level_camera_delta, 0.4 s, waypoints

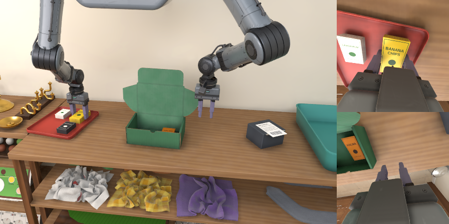R 159 522 1081, 0 100 0, 99 0 -16, 35. L -438 662 1336, 0 100 0, 96 0 -27, 58. Base. Camera 1544, 1 43 90, 100 -1 0

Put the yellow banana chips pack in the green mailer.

L500492500500500500497 B500500500
